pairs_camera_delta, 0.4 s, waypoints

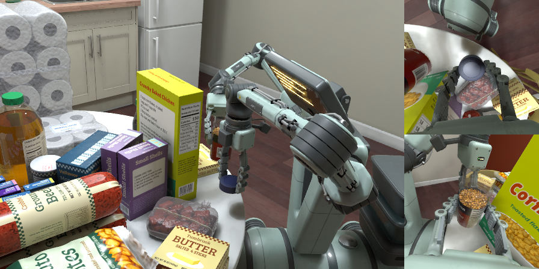R 57 10 1148, 0 74 -67, -100 -4 -5, 59. L 78 120 1075, -6 89 45, 57 40 -71, 60. Camera 700, 6 -89 -45

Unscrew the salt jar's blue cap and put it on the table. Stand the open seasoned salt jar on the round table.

R: position x=+0 y=-1 z=+0 rotation rx=-0.1 ry=+0.0 rz=+0.0 grip=-8 | L: position x=-4 y=+65 z=+33 rotation rx=+0.1 ry=+1.5 rz=+1.3 grip=-8
